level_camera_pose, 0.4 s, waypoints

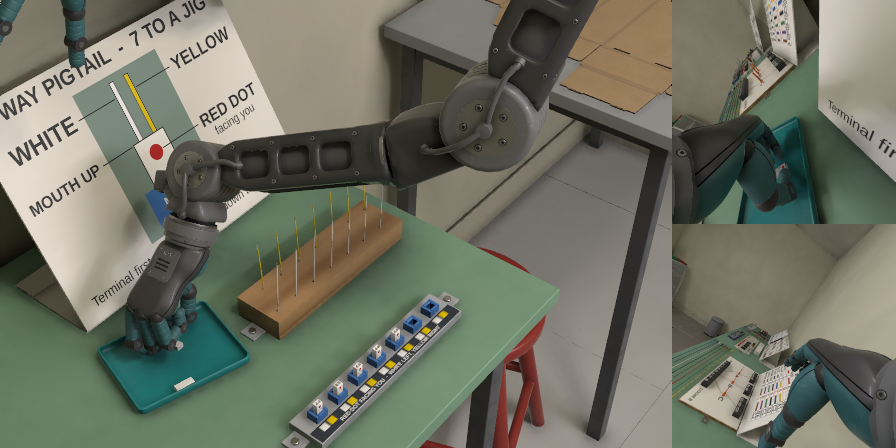R -309 536 898, -27 91 -31, -61 -41 -68, 96, tips 15 -12 123, 21 106 124, 4 106 125, -13 107 122. L -214 936 888, 11 99 -8, 61 0 79, 8, tips 18 -31 106, 18 -64 108, 6 -44 74, -10 -40 66. Base. Camera 941, -1 64 77, 100 1 0
R423634475473591469439459432096t500500500i500500500m500500500r500500500 L447734472511599492561500579008t500500500i500500500m500500500r500500500 B500500500

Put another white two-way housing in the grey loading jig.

L447734472511599492561500579001t500495500i501508500
